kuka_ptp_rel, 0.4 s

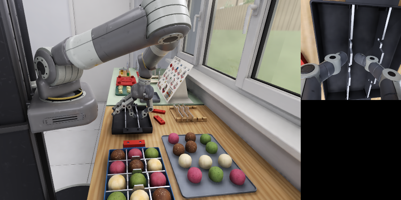R joints 54 66 78 136 -92 73 -110, 385 99 54, -11 7 -99, -95 27 13, 13, tips 0 -19 176, 30 121 160, 0 17 178, -30 122 160. Torso joints 681. Base. Camera 84 -659 462, 40 84 -37, 91 -42 5

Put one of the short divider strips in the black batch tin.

PTP_REL {A1 -0.34, A2 -2.18, A3 3.73, A4 -6.78, A5 5.41, A6 5.01, A7 -8.20}
GRIP(7.8)
SET_thumb({thumb_x 0.0, thumb_y 3.1, thumb_z -1.2})
SET_middle({middle_x 0.0, middle_y -4.7, middle_z -1.1})
